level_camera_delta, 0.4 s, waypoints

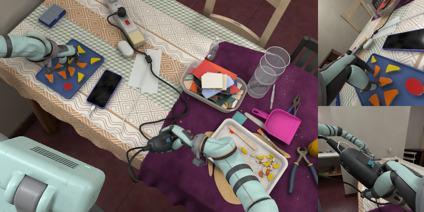R 65 1003 363, -76 63 -18, -39 -22 89, 14, tips 9 14 106, 16 45 102, 4 36 93. L -250 1107 701, 0 100 0, -78 0 -62, 15, tips 13 -20 105, 13 -59 106, 5 -37 62. Base. Camera 1155, 6 90 44, 100 -7 0

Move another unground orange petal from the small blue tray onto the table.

R500499500500500500486t502517499i501485493m501493494 L499504499500501500500t500500500i500500500m500500500 B500500500
